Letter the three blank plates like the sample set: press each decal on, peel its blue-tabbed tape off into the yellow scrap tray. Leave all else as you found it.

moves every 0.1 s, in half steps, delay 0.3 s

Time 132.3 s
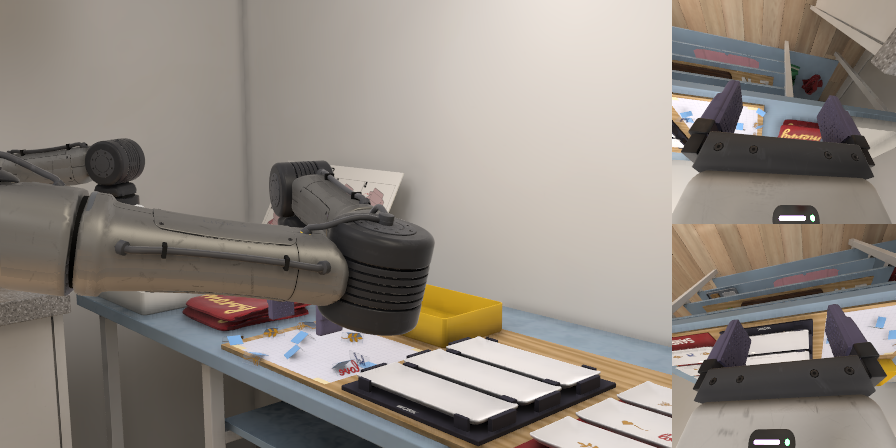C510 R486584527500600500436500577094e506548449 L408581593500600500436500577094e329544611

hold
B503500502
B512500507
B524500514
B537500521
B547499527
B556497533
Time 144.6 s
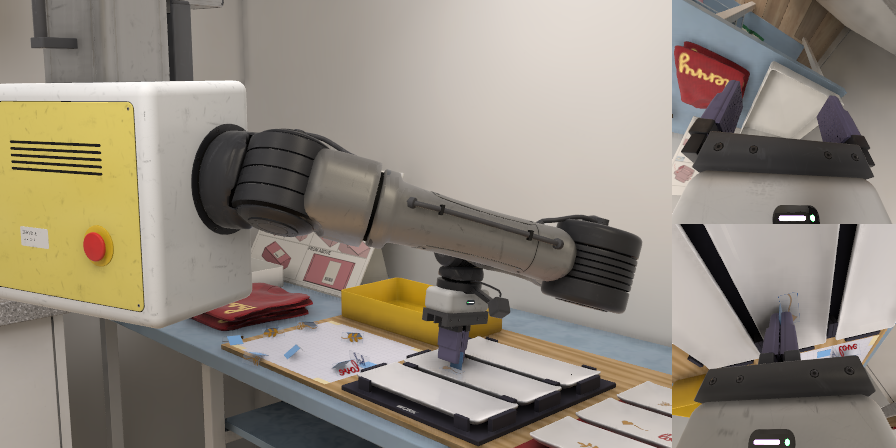C510 R541612570489599491423486438000e573559497 L388565661500600500416500553094e317534622

R499478503
R500462518
R502454539
R500460563
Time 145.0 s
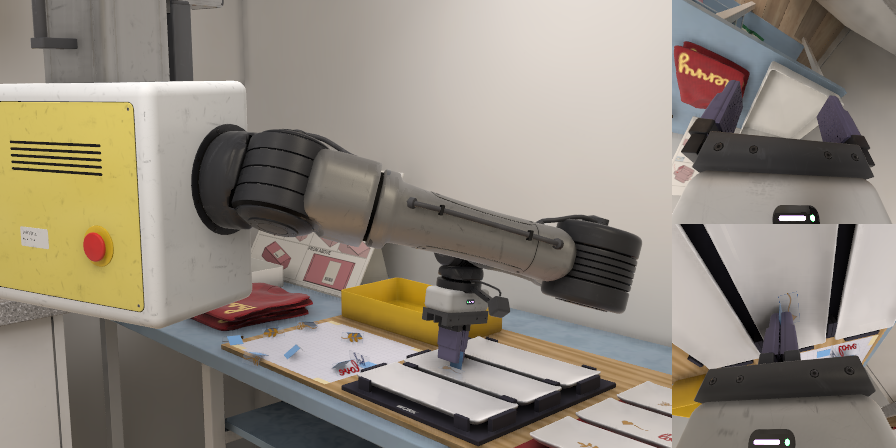C510 R541612570489599491423486438000e573558497 L387565661500600500416500553094e317534622

R499468581
R498474602e483492599
R498476620
R499482631
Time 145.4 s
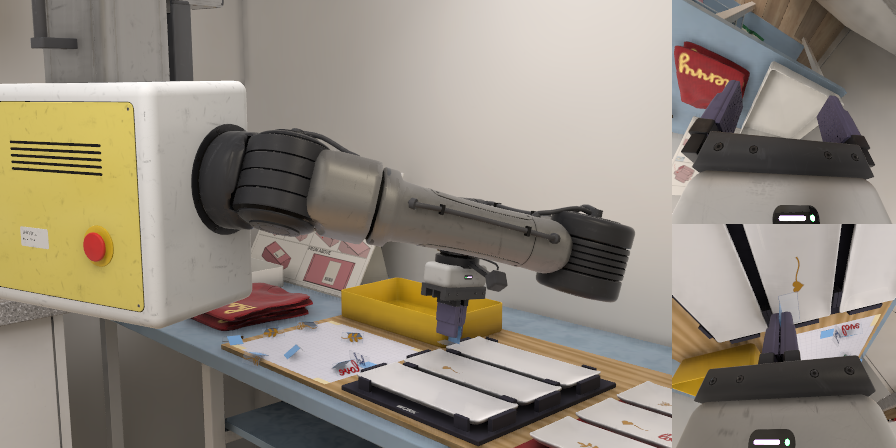C510 R541603579489599491423486437000e573557503 L387565661500600500416500553094e317534622

R498490629
R499506617501500497500
R499524599
R500554565
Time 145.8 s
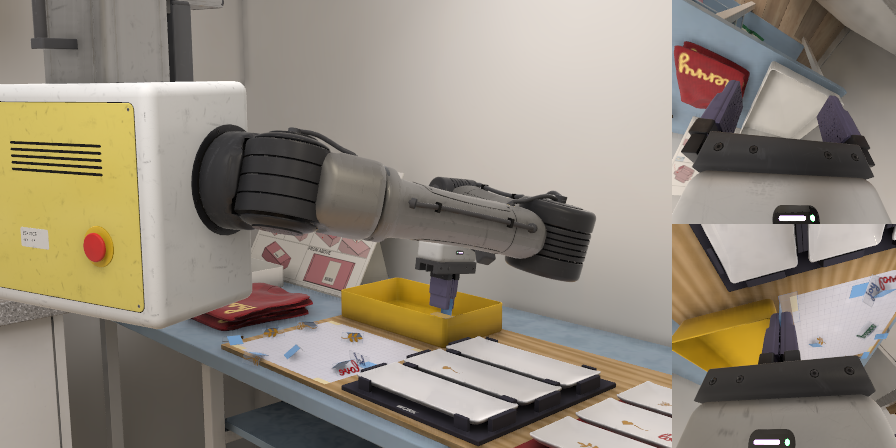C510 R541599603488599491423485438000e567555525 L387565661500600500416500553094e317534622

R500574531
R502570508
R502548499
R500524500
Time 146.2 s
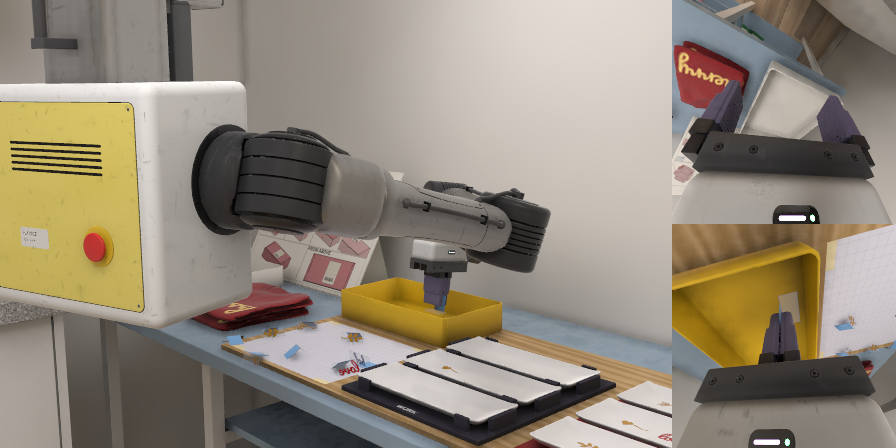C510 R541605621489599491423486437000e557556544 L387565661500600500416500553094e317534622

R500510500
hold
hold
R500500500500500500515
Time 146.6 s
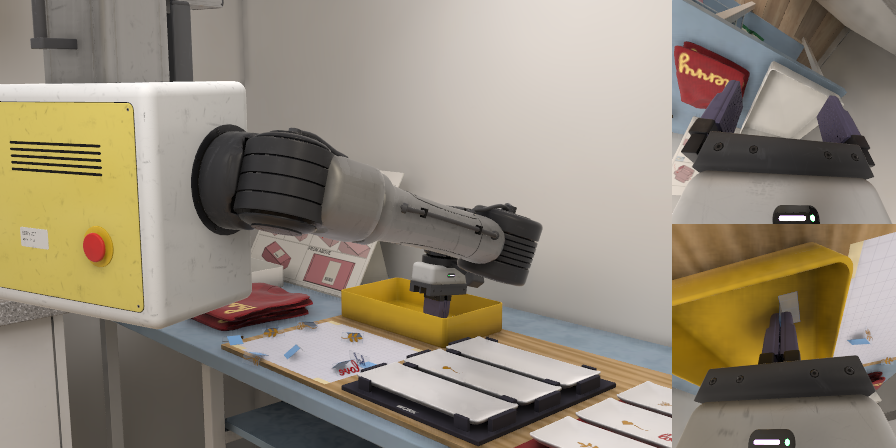C510 R541614622489599491423486437000e555561545 L387565661500600500416500554094e317534622

hold
hold
hold
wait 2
R500498500
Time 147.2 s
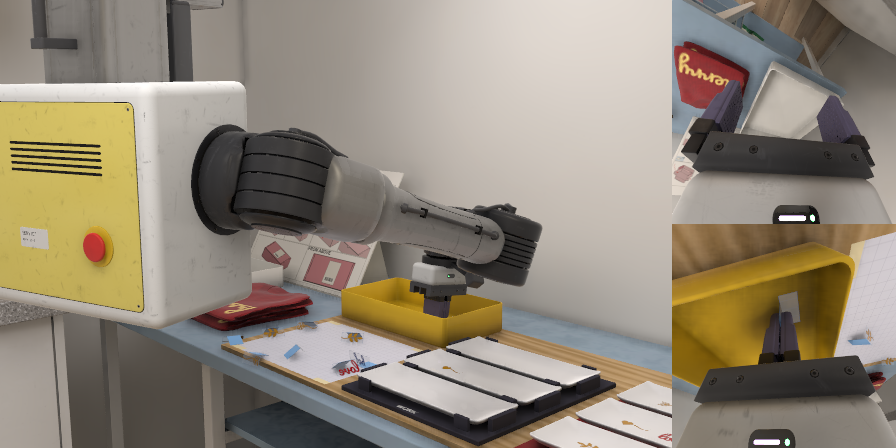C510 R541614622489599491423486437000e555562545 L387565661500600500416500553094e317534622

R503486501
R501468502e507478501
R490444498502490495500
R470432490507478487540
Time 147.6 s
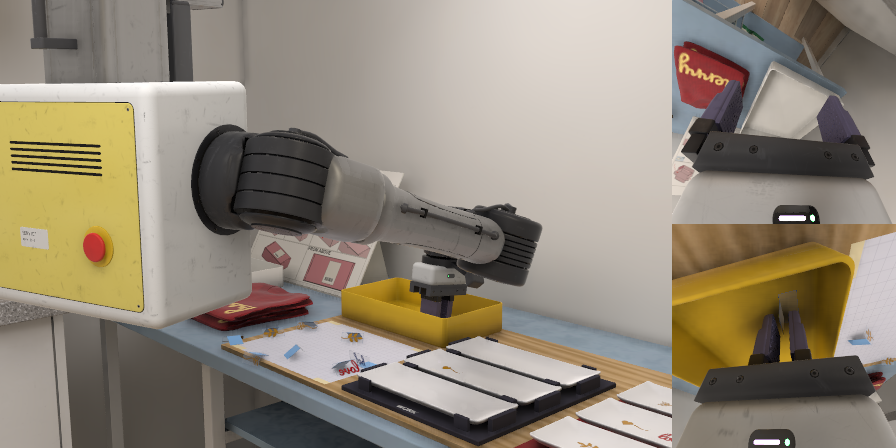C510 R541614622489599491423486437015e555561545 L387565661500600500416500553094e317534622

R435448475511460477540
R403476460512446467540
R386496452510438461540
R382502450506436459540
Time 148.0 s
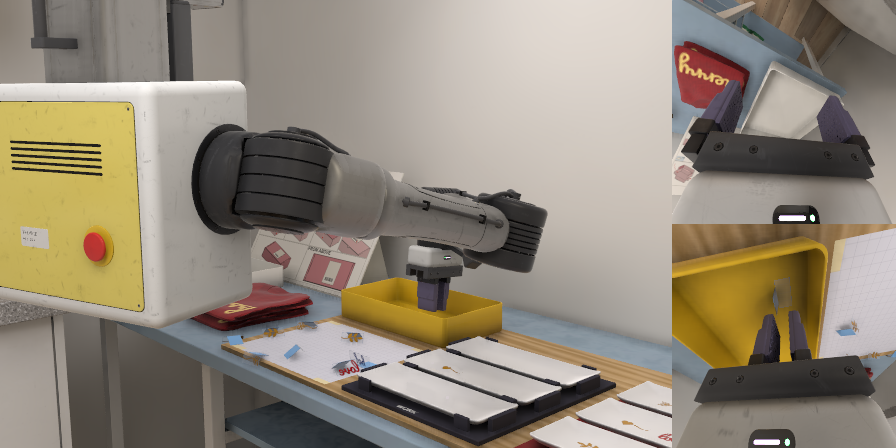C510 R537603621496600494429493429015e558555543 L388565661500600500416500553094e317534622

R383504452501436457500
R382504453497438454500e454470568
R382504453493440454500e430426596
R386504452487442453500e404396612
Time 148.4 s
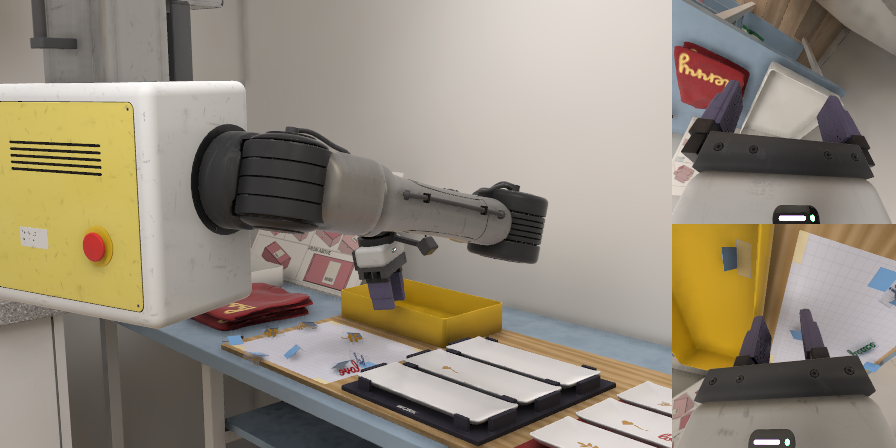C510 R517601612521598503462511408042e557554545 L387565661500600500415500553094e317534622

R397510456484448452500e377400612
R410520460484456456500e361424598
R442526474487472471500e395464562
R471524488492486484500
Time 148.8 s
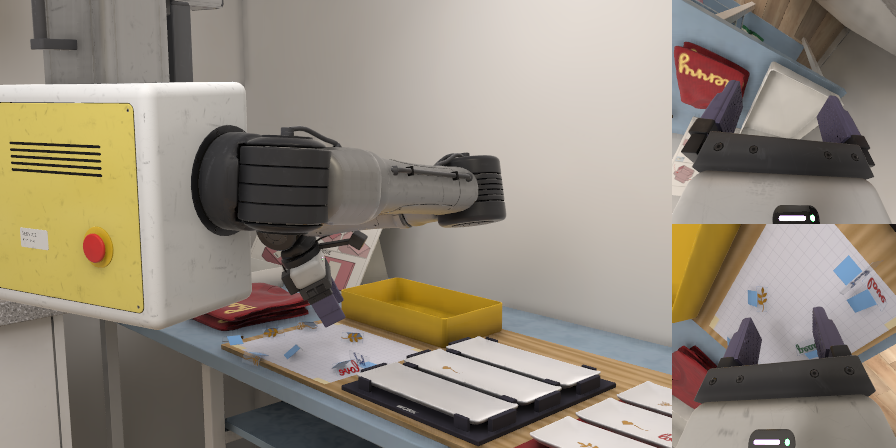C510 R493602602548586515509512401064e543542563 L387565661500600500415500553094e317534622

R494518496495496494500
hold
hold
hold
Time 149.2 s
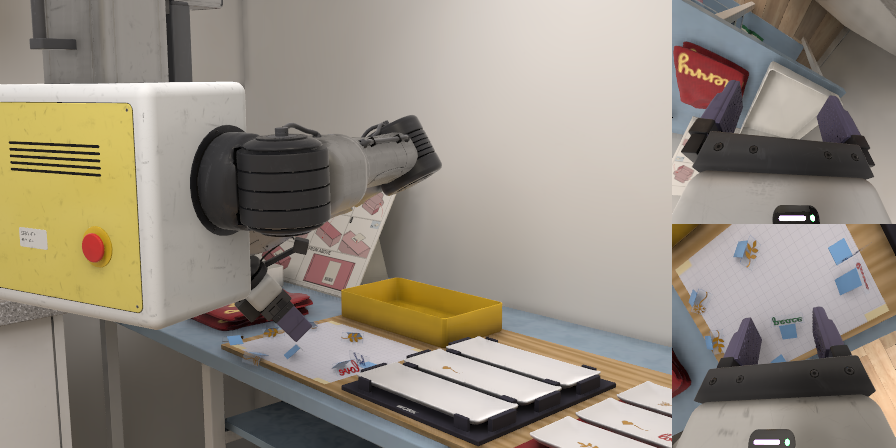C510 R480607597563575521532499405064e522533577 L387565661500600500415500553094e317534622

R503504501503500496500
R505510502504500491500
R510522502507502487500
R513530504509502487500
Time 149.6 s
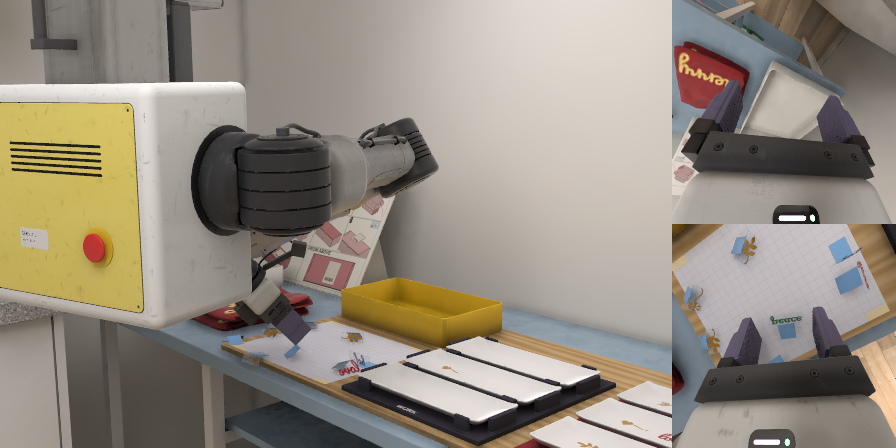C510 R480608597564574520532498405064e521533578 L387565661500600500416500553094e317534622

R513528503
R508522503
R505512502
hold
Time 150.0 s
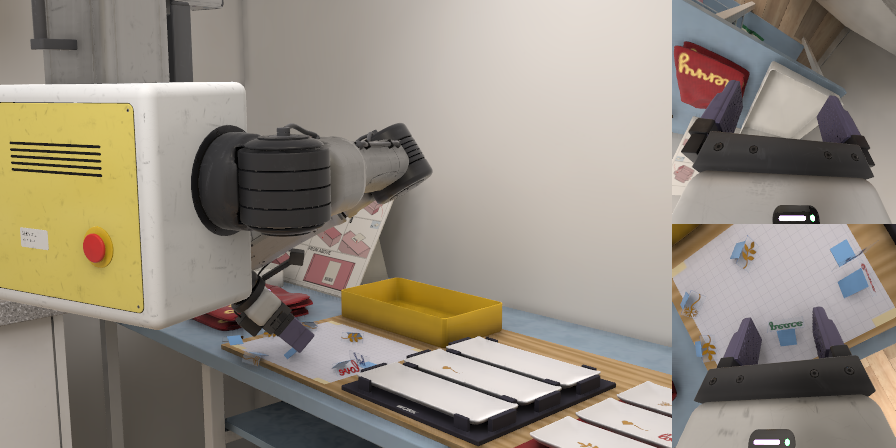C510 R482612597570567523532500405064e518537579 L387565661500600500416500553094e317534622

hold
R500498500500500500483
hold
R500500500
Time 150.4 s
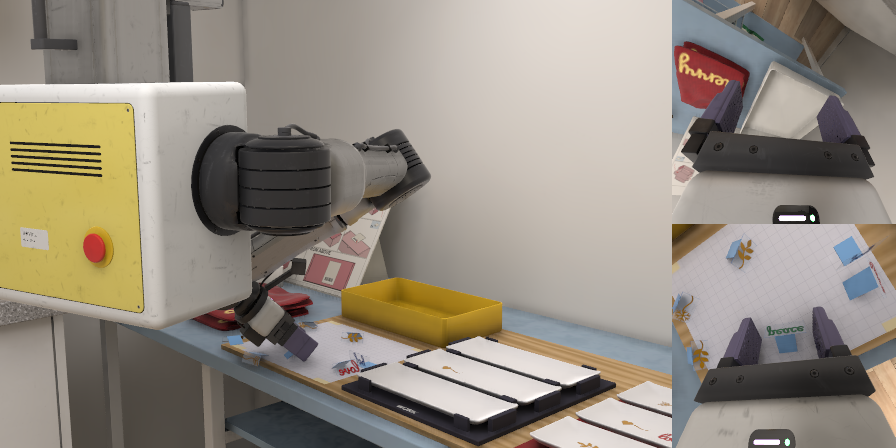C510 R483614597570567523532500405064e518538579 L387565661500600500416500553094e317534622

hold
hold
hold
hold
R500500500500500500497
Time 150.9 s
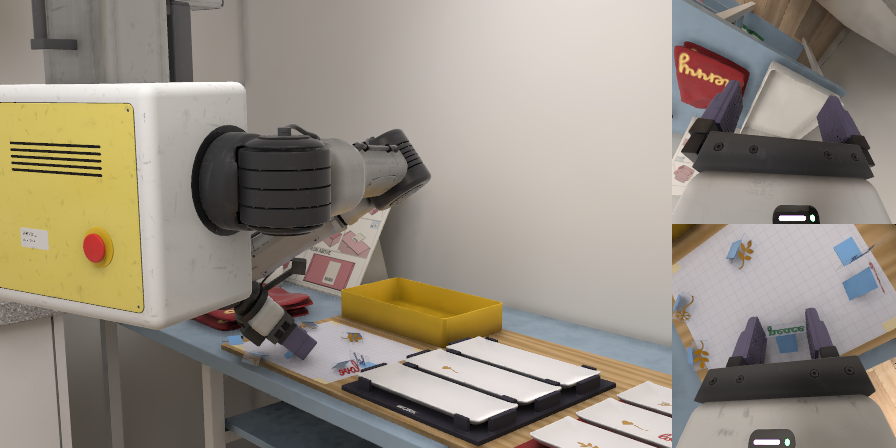C510 R483614597570567523532500405050e518538579 L387565661500600500416500553094e317534622

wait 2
R502484499
R508466498497500504500
R531456491492498511500
R561458483484498522500
R587468476477496530500
R602480471473494536500
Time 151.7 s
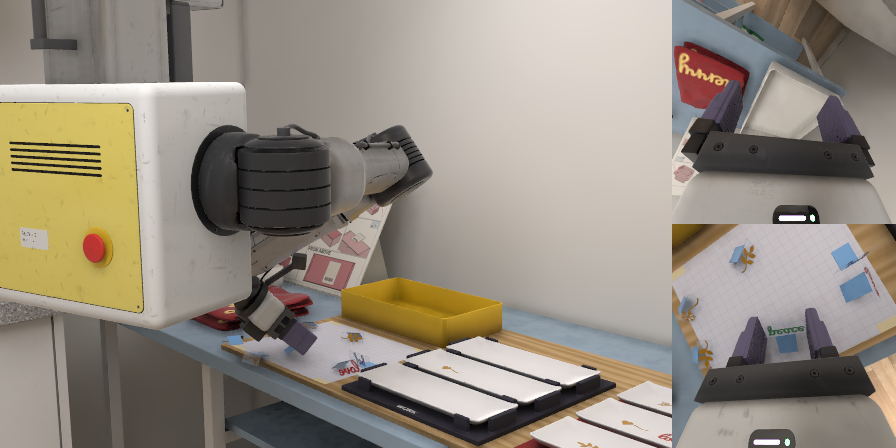C510 R484610597569569523532499405049e523533577 L387565661500600500416500553094e317534622

R614490464471490544500
R624496462468490548500e638472351
R630498461469488549500e619480341
R630498461470488551500e594494345
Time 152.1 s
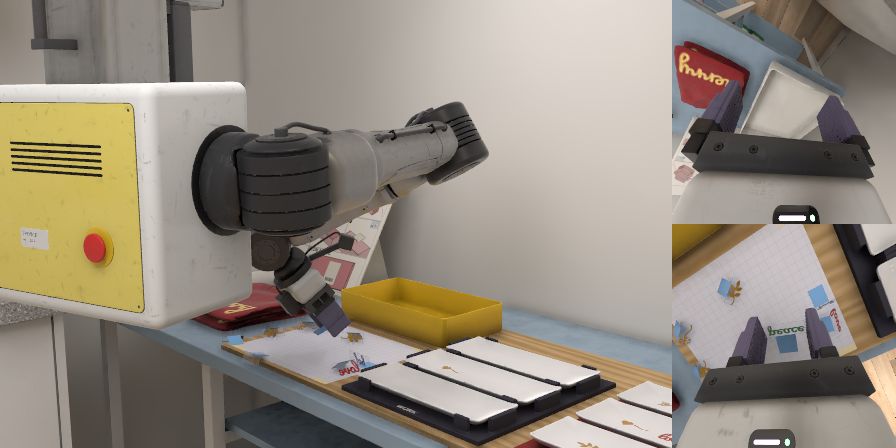C510 R502604592551585512536492407049e550525557 L387565661500600500416500553094e317534622

R629498459473488552500e571506354
R628498460473488552500e548514379
R628498460474486551500e533524402
R623496464477486552500e520526434
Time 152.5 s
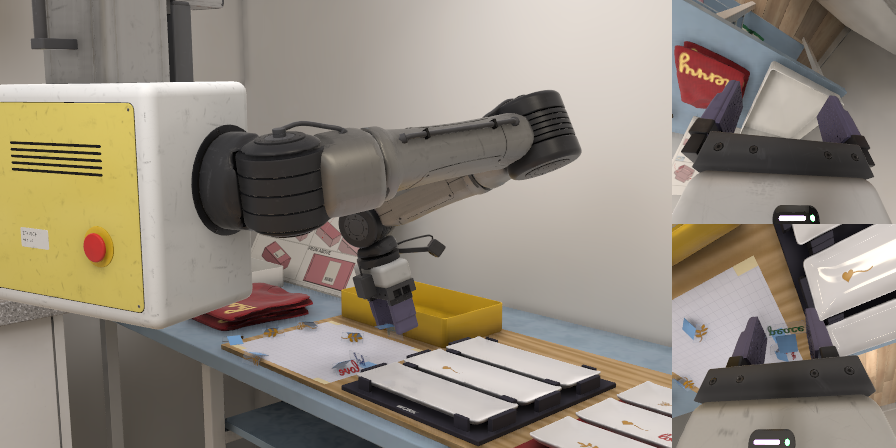C510 R525604585521598497546487412049e567523533 L387565661500600500416500553094e317534622

R606504466481488546500e510528463
R587512473484490539500e503526485
R570522478489492530500
R556532483490494525500
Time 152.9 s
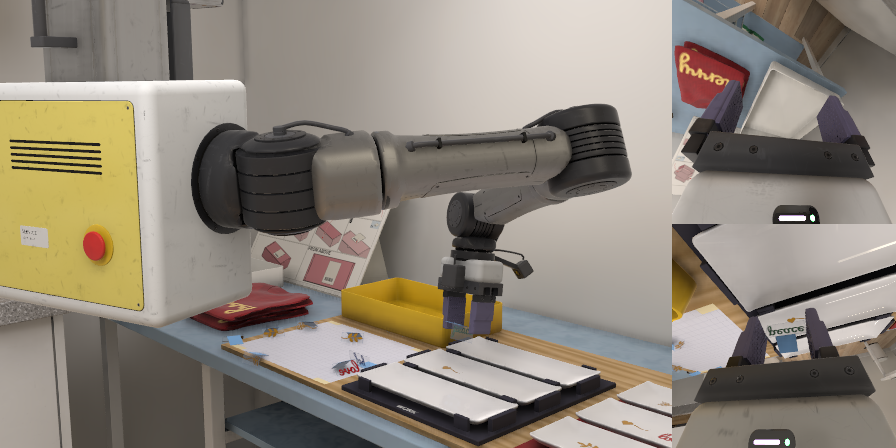C510 R554603576481596478559493419049e575528511 L387565661500600500415500553094e317534621

R537538488492496515500
R518536495496498506514
R504524500
R502510499500500500500
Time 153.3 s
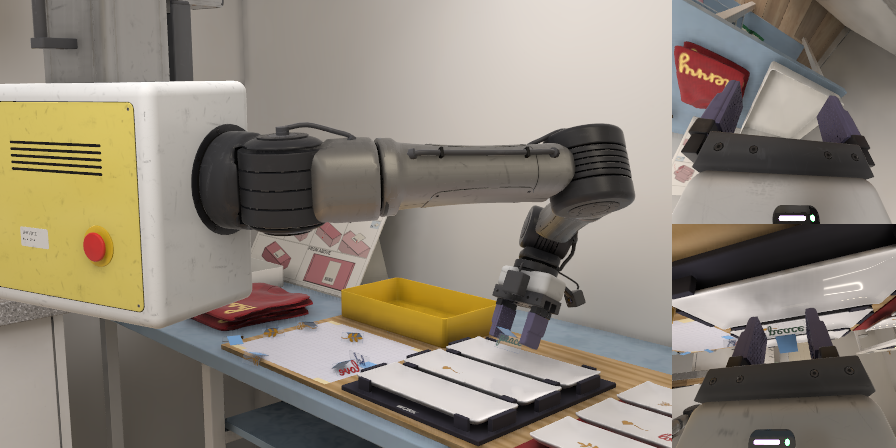C510 R568608571462587469563500422049e574535512 L387565661500600500416500553094e317534622

hold
hold
hold
R498498501
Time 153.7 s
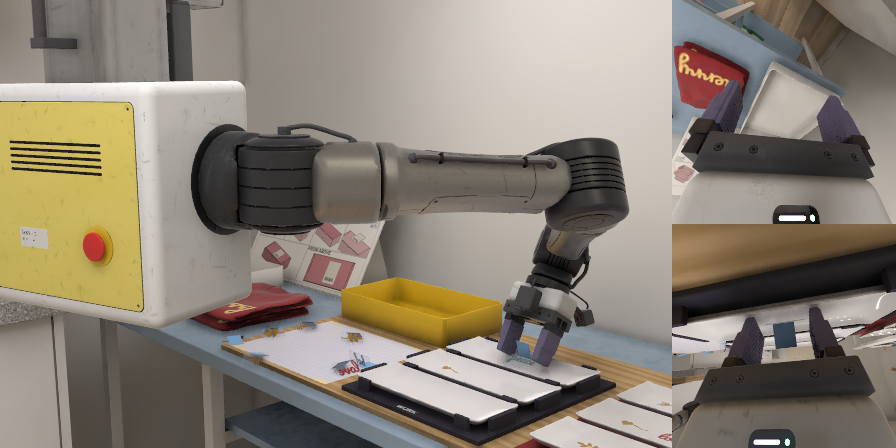C510 R570612571461586468564500423063e574537513 L387565661500600500416500553094e317534622

R501484502
R505468504499502498500
R505462506495520489500
R506466508490542476460e504470491
R502480508485564467460e501466488
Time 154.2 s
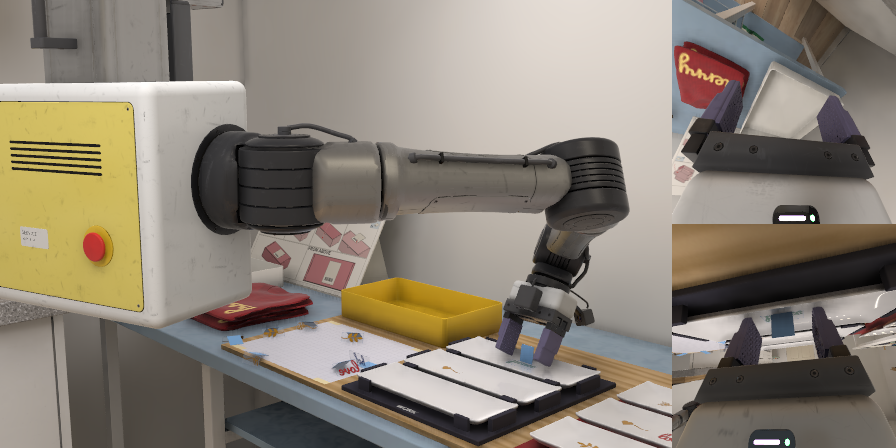C510 R570610571461587468564500423063e574535513 L387565661500600500416500553094e317534622

R500492509485576463460e502472490
R499502507485584463500e502480490
R499500507488586463460
R499502507489588465462
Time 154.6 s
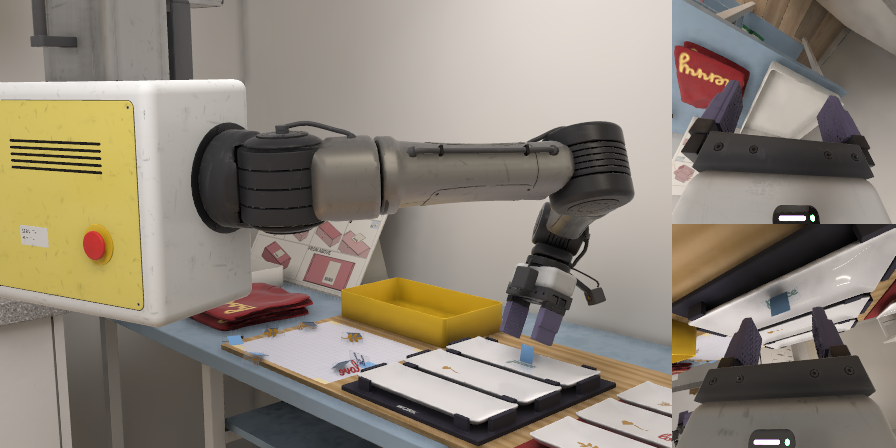C510 R571604572467591473533484407063e575529510 L387565661500600500416500553094e317534622

R499504507493586468500
R499504507496582471500e503500487
R498506505498576474500
R499508503498558483500
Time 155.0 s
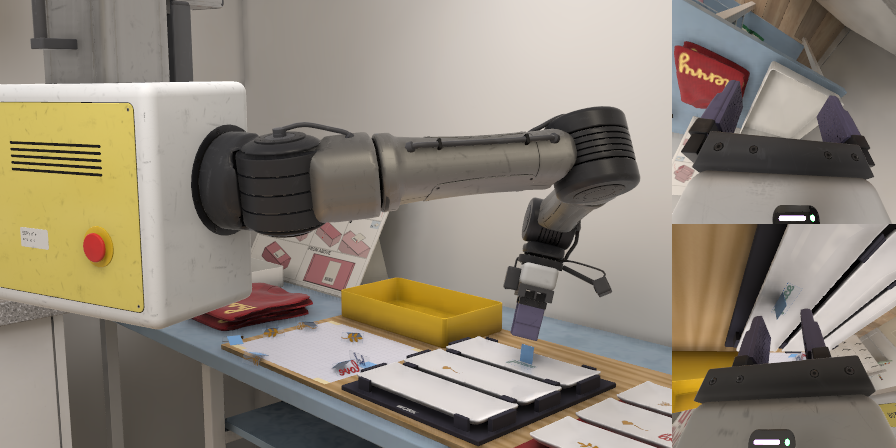C510 R571605574477595481477476406035e575527508 L387565661500600500416500553094e317534622

R499506503499538489500
R501504502500518496500
R500502500
hold
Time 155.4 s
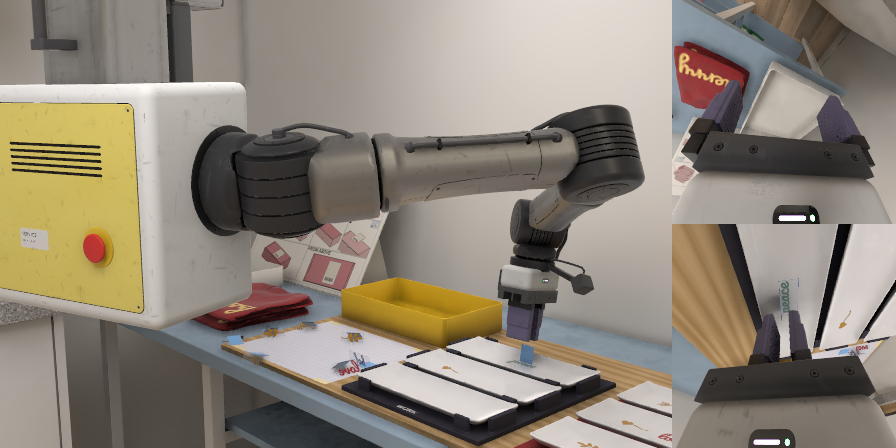C510 R570606575486598489430482431015e575526506 L387565661500600500415500553094e317534622

hold
R497512499
R496522497
R495530496
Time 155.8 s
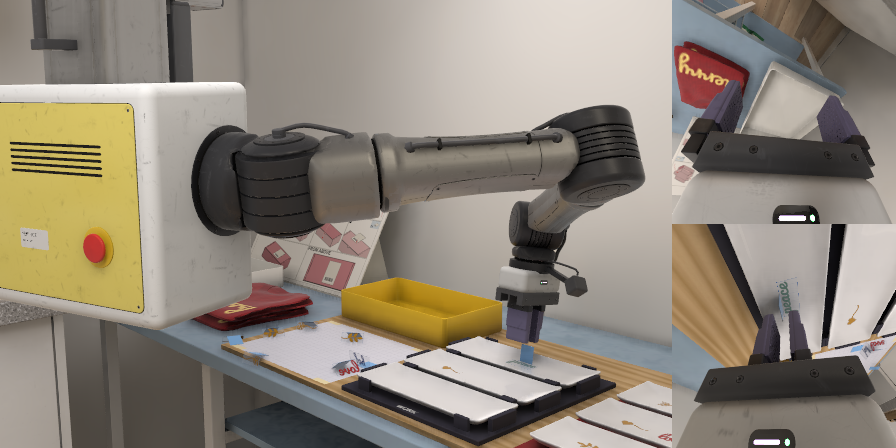C510 R570606575487599490424484437015e575526506 L387565661500600500416500553094e317534622

R496526497
R499516498
R500506500
hold
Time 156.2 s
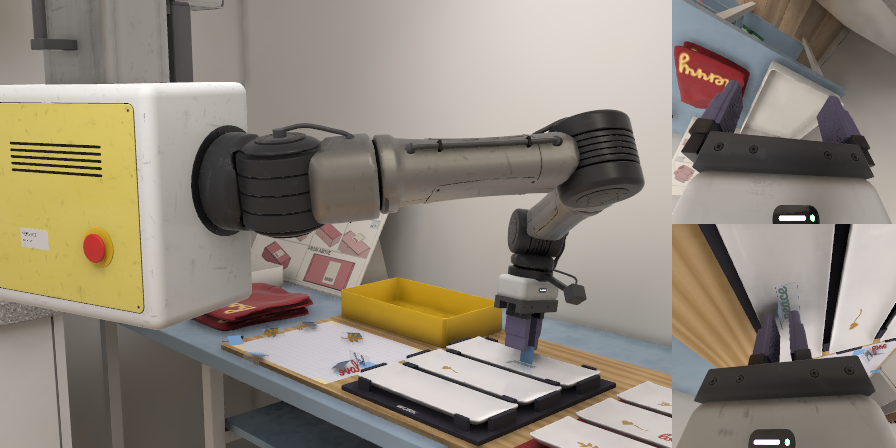C510 R570610575487599490424484437015e575528506 L387565661500600500416500553094e317534622

R500500500500500500485
hold
hold
hold
hold
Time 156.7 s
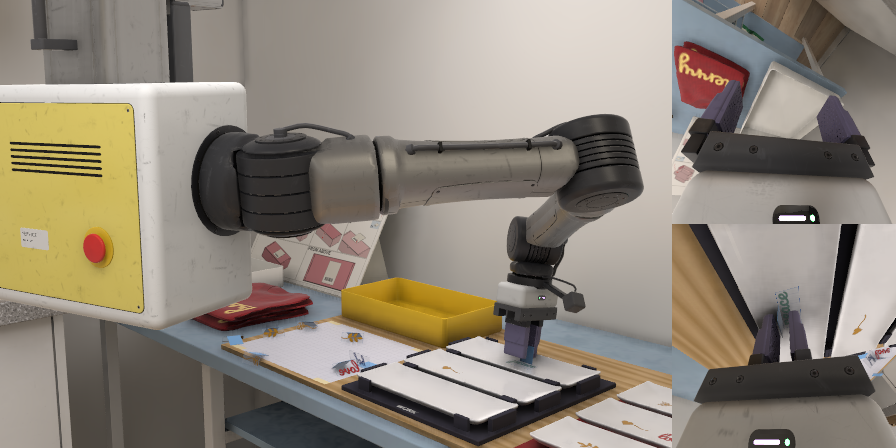C510 R569612574487599490424484437015e575529507 L387565661500600500416500553094e317534622

hold
hold
hold
R501498502
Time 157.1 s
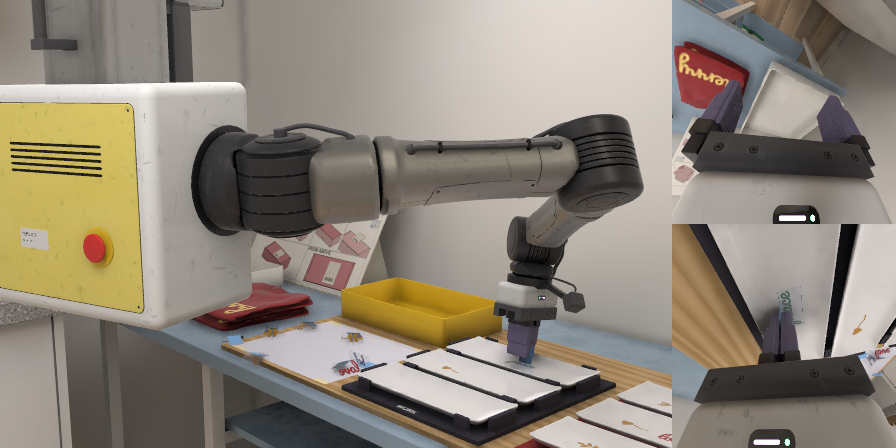C510 R570612574487599490424484437000e575529506 L387565661500600500416500553094e317534622

R501496502501502497500
R501496502503502496500
R500500500
R498504501502500499500
R498508501
R500508500
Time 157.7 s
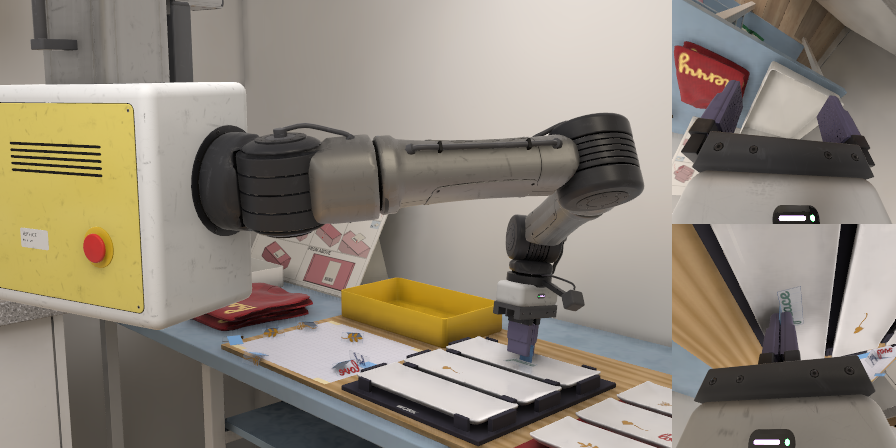C510 R570612575489599491423486438000e575529506 L387565661500600500416500553094e317534622

R500508500
hold
R500506500
R500492500
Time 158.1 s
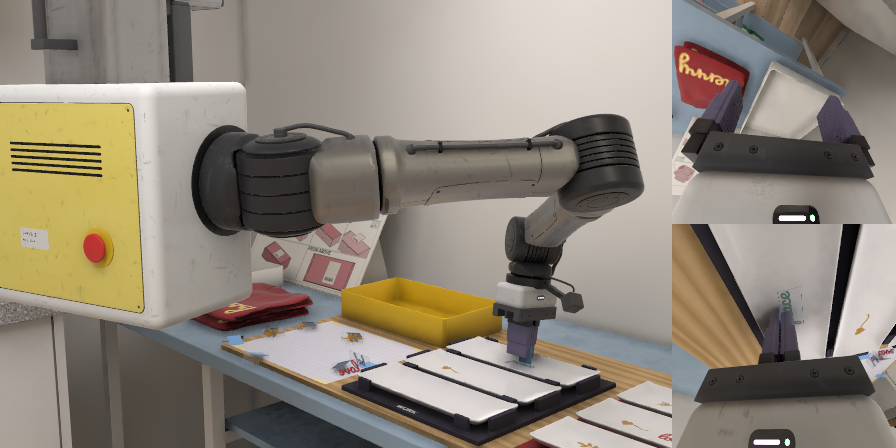C510 R570612575489599491423486438000e575529506 L387565661500600500416500553094e317534622

R499476503e499480498
R492460520e497476508
R484454539e494478528
R474460563
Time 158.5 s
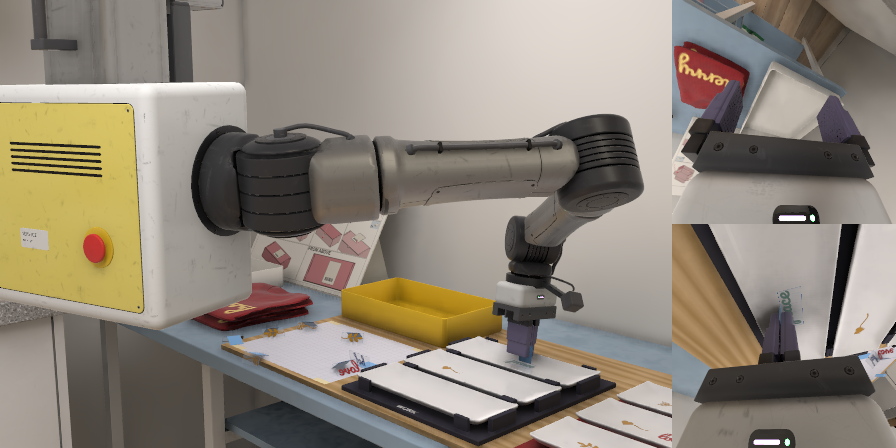C510 R569611575489599491423486438000e575528506 L387565661500600500416500553094e317534622

R467470580
R457476600
R452478617e461494609
R447482626
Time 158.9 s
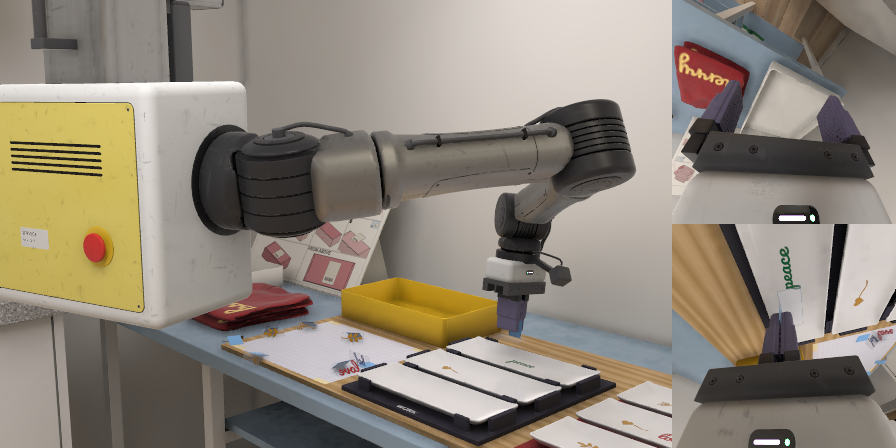C510 R566603584489599491423486437000e574525511 L387565661500600500415500553094e317534622

R448488627
R450504618
R455520601
R470550569e449540571
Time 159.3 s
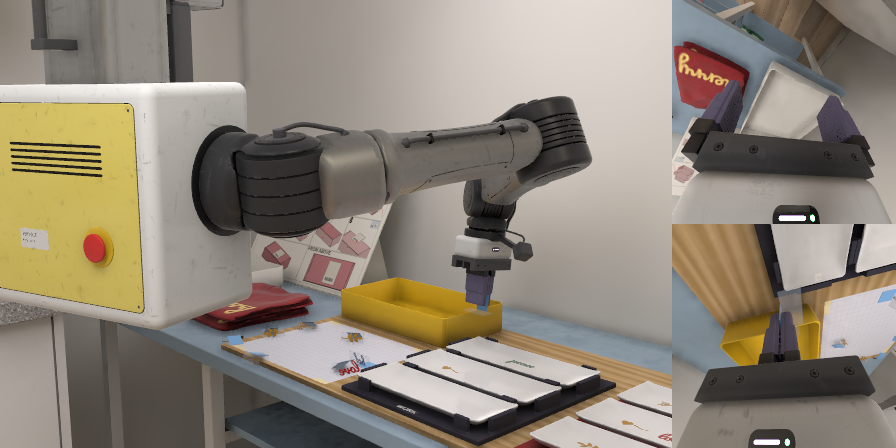C510 R555599611489599491423486437000e564525539 L387565661500600500416500553094e318534622

R485574537e463548546
R496572511e480544523
R500552500e492532506
R502524499e497514504
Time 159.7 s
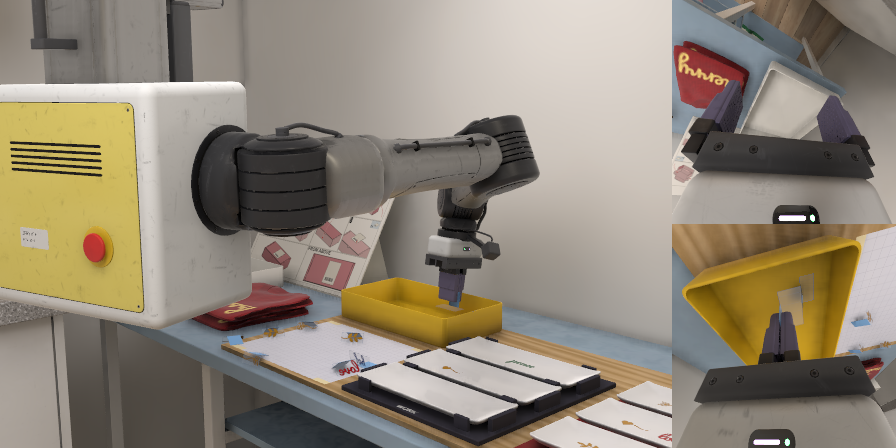C510 R548607627489599491423486438000e553533554 L387565661500600500415500553094e317534622

R503508501
hold
hold
hold
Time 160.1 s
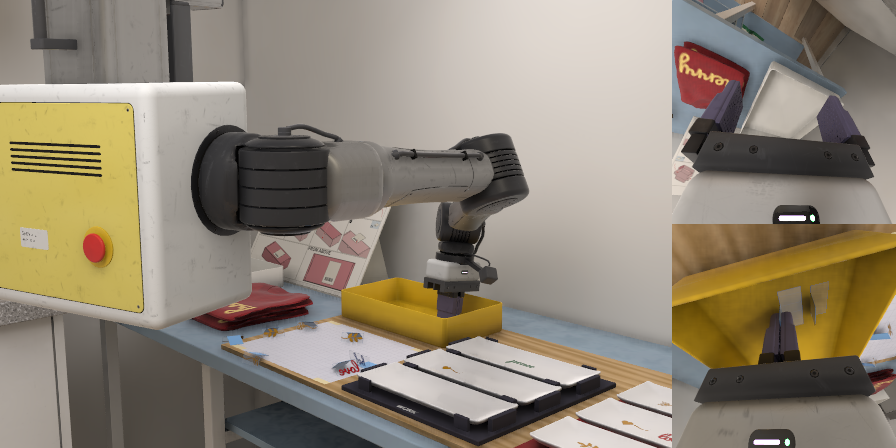C510 R548614627489599491423486437000e552538555 L387565661500600500416500553094e318534622

hold
R500498500500498500515
hold
R500500500
hold
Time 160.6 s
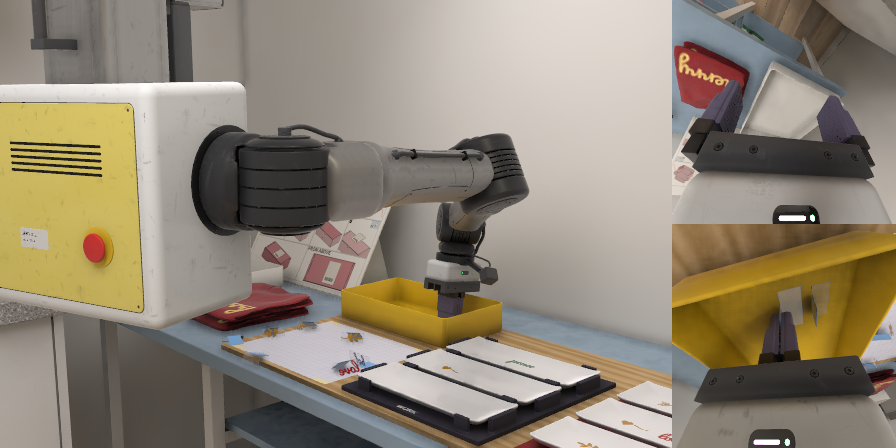C510 R548614627489599491423486437000e552538555 L387565661500600500416500553094e317534622

hold
hold
hold
hold
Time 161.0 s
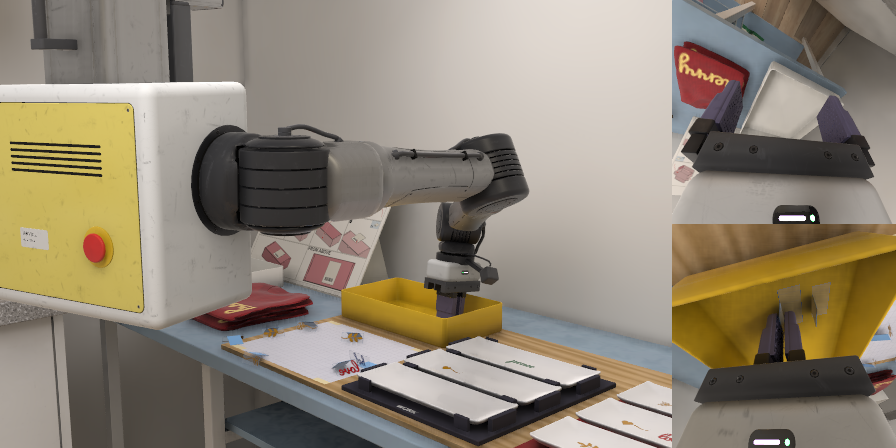C510 R548614627489599491424486437011e552538555 L387565661500600500416500553094e317534622

R500492500
R501478502
R484460499492512497500
R452446493478532496500
R413446488464550491539e464458536 Le500500500
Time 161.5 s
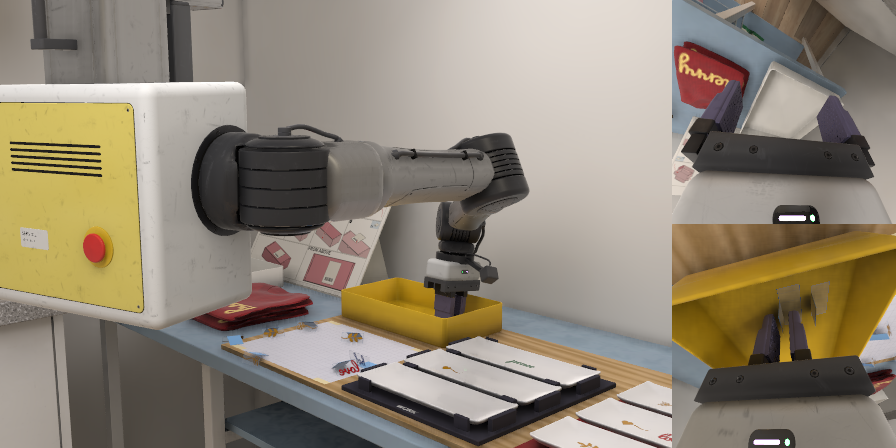C510 R548613627489599491424486437015e552538555 L387565661500600500416500553094e317534622

R387454481455564487500e450462548
R373466475449568479500e439474551
R368478470446570474500e430488556
R377500466450562472500e431502551
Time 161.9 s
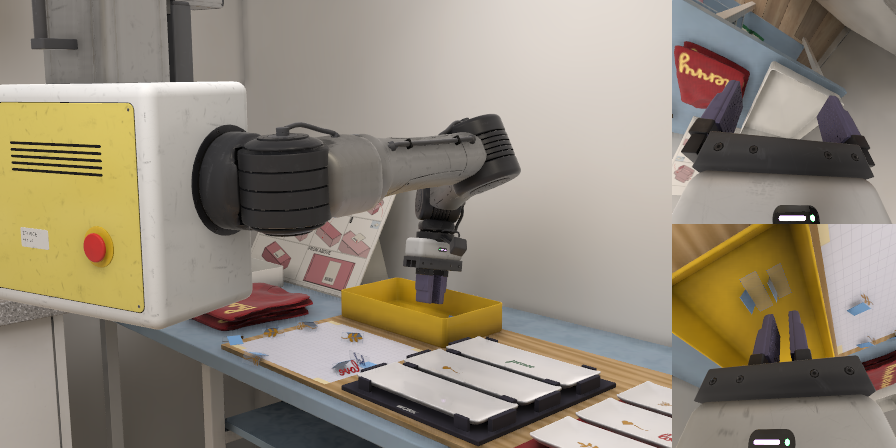C510 R533602625489596473407481468015e546529561 L387565661500600500415500553094e317534622

R394528464458550474500
R427546467470534481500
R463544476486518489500
R489528488
